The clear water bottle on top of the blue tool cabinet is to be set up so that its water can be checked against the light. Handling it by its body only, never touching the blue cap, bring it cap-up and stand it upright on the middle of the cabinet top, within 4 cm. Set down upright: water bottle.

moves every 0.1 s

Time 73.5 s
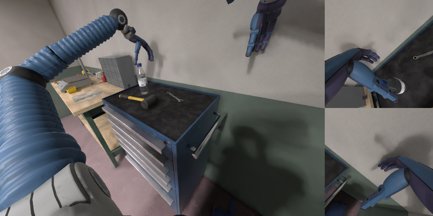C532 R582522366500600500568500574116t515473639i523611642m506611642r489611637e635513254 L466531441500600500432500426116t515527639i523389642m506389642r489389637e361524353

R500498498 L500498498
L496495500499501498500
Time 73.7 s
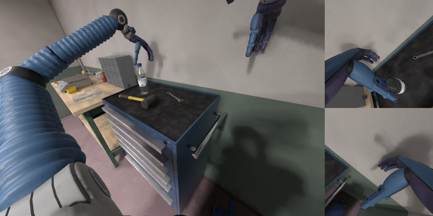C532 R582522366500600500568500574116t515473639i523611642m506611642r489611637e635513254 L465531441500600500432500426116t515527639i523389642m506389642r489389637e361524353

L490491503497502495500
L483487508495503491500
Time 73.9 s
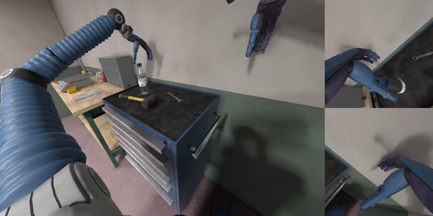C532 R582522366500600500568500574116t515473639i523611642m506611642r489611637e635513254 L463529442505600497431501428116t515527639i523389642m506389642r489389637e360525353

L477485511493504487500
L473486514491504485500
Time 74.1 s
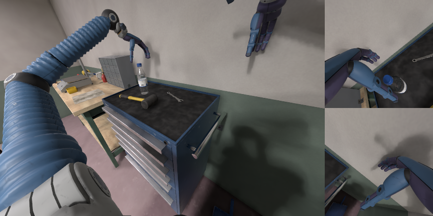C532 R582522366500600500568500574116t515473639i523611642m506611642r489611637e635513254 L458526445515598491429504430116t515527639i523389642m506389642r489388637e360529354

L471489516491505485500
L471496517491505485500
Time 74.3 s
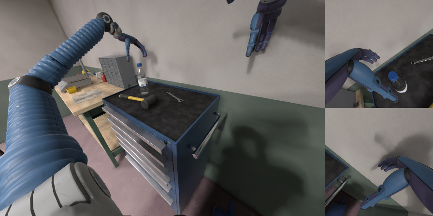C532 R582522366500600500568500574116t515473639i523611642m506611642r489611637e636513254 L453524448525595483427507432116t515527639i523389642m506389642r489388637e359533355

L472504517492505485500
L475513516492505485500
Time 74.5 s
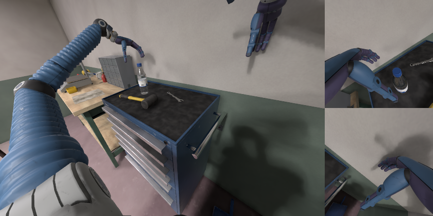C532 R582522366500600500568500574116t515473639i523611642m506611642r489611637e636513254 L448526452535591477426512434116t515527639i523389642m506389642r489388637e359538356

L479519515491505485500
L483524514491504485500
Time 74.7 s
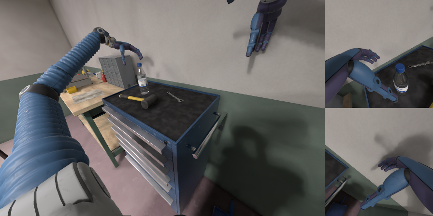C532 R582522366500600500568500574116t515473639i523611642m506611642r489611637e636513254 L444530455544584469425515436116t515527639i523389642m506389642r489388637e359543357

L486527512491504485500
L488529510491505485500
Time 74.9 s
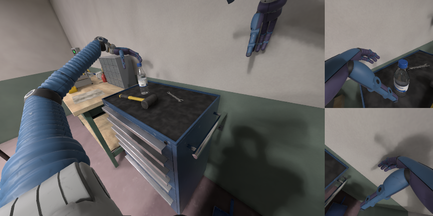C532 R582522366500600500568500574116t515473639i523611642m506611642r489611637e636513254 L442536458552577462425520437116t515527639i523389642m506389642r489388637e359548358

L490530509491505486500
L492526507493504487500
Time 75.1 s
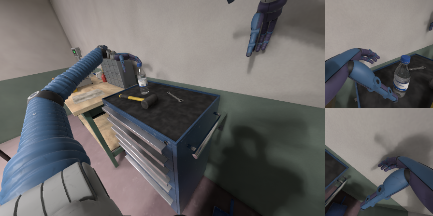C532 R582522366500600500568500574116t515473639i523611642m506611642r489611637e636513254 L440541459556571457424522438116t515527639i523389642m506389642r489388637e360551359

L495520504494503490500
L497511501496502494500
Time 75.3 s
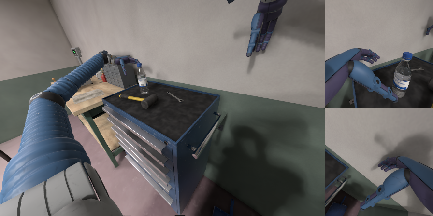C532 R582522366500600500568500574116t515473639i523611642m506611642r489611637e636513254 L439546461561563452425526439116t515527639i523389642m506389642r489388637e360552359

L499503499
hold
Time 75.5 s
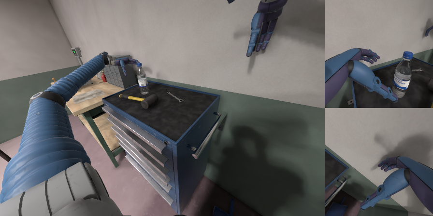C532 R582522366500600500568500574116t515473639i523611642m506611642r489611637e636513254 L439547461562562451425526439116t515527639i523389642m506389642r489388637e360552359

hold
L502500495
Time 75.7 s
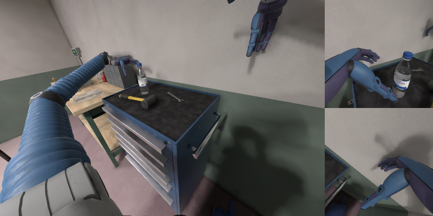C532 R582522366500600500568500574116t515473639i523611642m506611642r489611637e636513254 L439547461561562451425526439116t515527639i523389642m506389642r489388637e360552359

L510506486t500497501i500504500m500504500r500504500
L520513474t500494502i500507500m500507500r500507500
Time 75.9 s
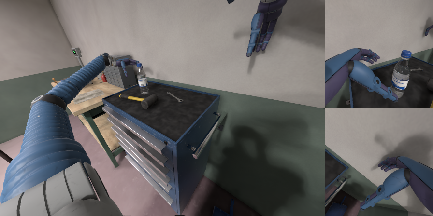C532 R582522366500600500568500574116t515473639i523611642m506611642r489611637e636513254 L441548459561562451425526439116t515526639i523390642m506390642r489389637e359556359

L526518466t500491502i500510500m500510500r500510500
L529520464t500490501i500511500m500511500r500511500e496554492
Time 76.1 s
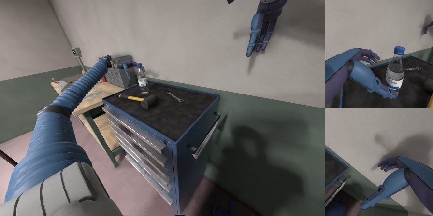C532 R582522366500600500568500574116t515473639i523611642m506611642r489611637e636513254 L448554451561562451425526439106t515519641i523398642m506398642r490397637e358569357

L527517468t500491503i500511500m500511500r500511500
L522513473t500491501i500511500m500511500r500511500
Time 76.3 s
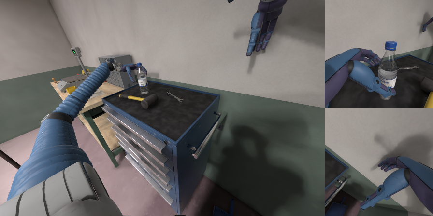C532 R582522366500600500568500574116t515473639i523611642m506611642r489611637e636513254 L453557444561562451425526439094t515514642i523405642m506405642r490404637e357579355

L516508479t500489500i500511500m500511500r500511500
L510506486t500487500i500511500m500511500r500511500
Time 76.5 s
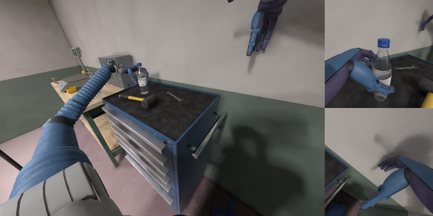C532 R582522366500600500568500574116t515473639i523611642m506611642r489611637e636513254 L456559441561562451425526439079t515506642i523412642m506412642r490411637e357584354

L505503492t500495499i500511500m500511500r500511500
Lt500496500i500511500m500511500r500511500
